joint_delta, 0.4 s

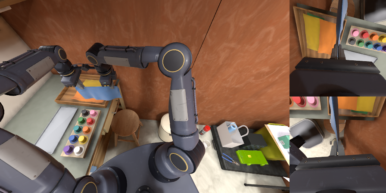R joints -21 43 22 74 -37 79 -22, 508 10 210, 11 -4 -99, 94 -32 12, 2. L joints -6 34 7 73 -23 73 -91, 565 178 210, 10 -5 -99, -94 32 -11, 2. Torso joints 469. Base. Camera 43 -25 675, 57 -21 -80, -34 -94 0

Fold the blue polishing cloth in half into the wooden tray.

R439587459379436500530498 L560546516415511446403498 B500500500
